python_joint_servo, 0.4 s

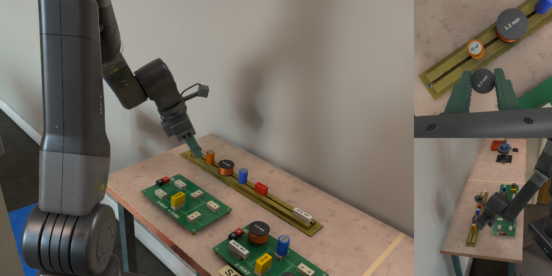R joints -4 23 112 -38 42 97, 474 -116 64, 18 -40 -90, -91 -42 0, 27. Torso joints 330. Camera -365 -304 563, 86 16 -47, 21 -98 4
arm.servo_j([-0.068, 0.399, 1.955, -0.669, 0.732, 1.699])
arm.gripper.move(0.027)
torso.move(0.330)

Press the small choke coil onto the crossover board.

arm.servo_j([0.008, 0.258, 2.137, -0.700, 0.535, 1.405])
arm.gripper.move(0.000)
